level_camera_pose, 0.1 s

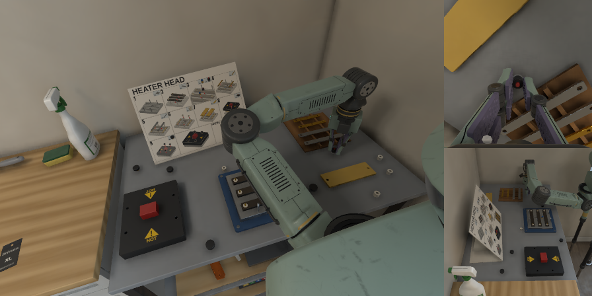R 341 568 546, 0 100 0, -90 0 43, 14. Base. Camera 1459, -8 69 72, 99 11 0
R585642387500600500410500543014 B500500500

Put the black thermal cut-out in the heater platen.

R574639382500600500410500543009
